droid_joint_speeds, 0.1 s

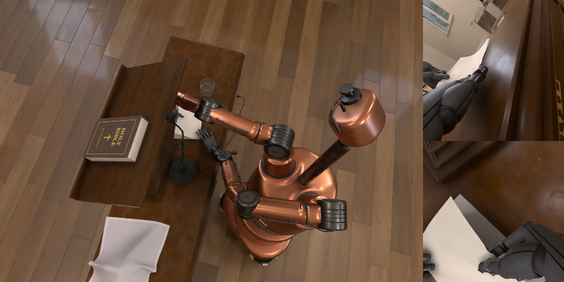R joints 51 71 -41 37 27 83 -31, 248 -605 811, -61 61 -51, 45 -26 -86, 0, tips 12 35 106, 14 45 106, 5 37 59, -8 34 53. L joints -30 114 42 74 -167 22 81, 191 -429 726, 7 -28 -96, 5 96 -28, 26, tips 47 -87 62, 23 -122 80, 4 -129 86, -15 -121 81. Torso joints 138. Camera 636 95 2467, -25 -28 -93, -85 53 7

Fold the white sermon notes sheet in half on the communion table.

[-0.02, -0.01, 0.00, 0.05, 0.02, -0.09, -0.01, 1.00, 0.000, -0.061, 0.000, -0.010, 0.070, 0.000, 0.000, 0.000, 0.010, 0.000, 0.000, 0.013, -0.01, 0.00, 0.00, -0.01, 0.01, 0.00, 0.00, 0.87, 0.000, 0.000, 0.000, 0.000, 0.000, 0.000, 0.000, 0.000, 0.000, 0.000, 0.000, 0.000, 0.000]
